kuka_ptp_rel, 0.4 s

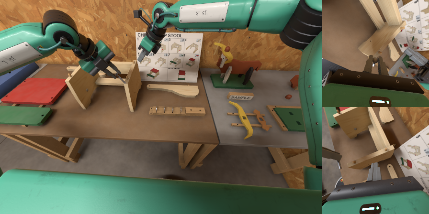R joints 115 9 -110 78 -51 48 160, 653 136 252, 13 55 -83, 97 -23 0, 0. L joints 99 62 -81 122 -89 75 101, 543 224 243, 37 -30 -88, 54 -70 47, 17. Torso joints 602. Base. Camera 132 7 538, 63 4 -77, 6 -100 0

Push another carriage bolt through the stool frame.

L: PTP_REL {A1 -5.16, A2 0.48, A3 -1.58, A4 -12.64, A5 11.35, A6 0.28, A7 9.38}
L: GRIP(0.0)
